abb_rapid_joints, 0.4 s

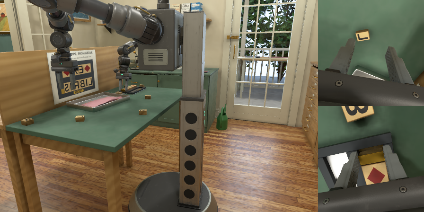R joints 88 55 -113 109 -59 -3 58, 453 -345 34, 1 17 -99, 99 -11 -1, 39. L joints 119 46 -125 126 -68 8 76, 431 320 183, 0 0 -100, 100 1 0, 51. Torso joints 743. Base. Camera -250 1198 384, 26 -93 -28, -96 -26 -1
T_ROB_R: MoveAbsJ [88.2,55.3,-112.9,109.1,-58.9,-3.3,57.8], vmax, fine, tool0;
T_ROB_R: g_MoveTo 39.5;
T_ROB_L: MoveAbsJ [119.4,45.8,-125.3,126.3,-67.7,8.2,76.3], vmax, fine, tool0;
T_ROB_L: g_MoveTo 50.7;
Set_torso [742.9];
Set_base [0.0,0.0,0.0];

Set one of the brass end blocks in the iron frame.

T_ROB_R: MoveAbsJ [88.0,55.5,-112.9,108.8,-58.7,-3.3,57.3], vmax, fine, tool0;
T_ROB_R: g_MoveTo 34.6;
